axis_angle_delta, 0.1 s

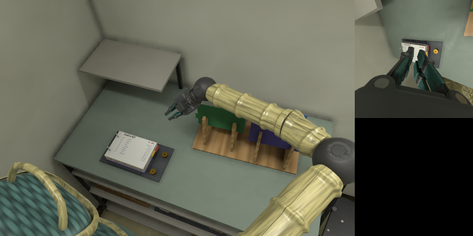R 707 102 262, -9 62 -78, -38 -74 -55, 12. Base. Camera 91 -293 1213, 51 31 -80, 39 -92 -11

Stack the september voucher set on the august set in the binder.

position: 3.0 -1.3 2.6; rotation: -0.79 0.10 -0.61 13.4
base: 0.0 0.0 0.0
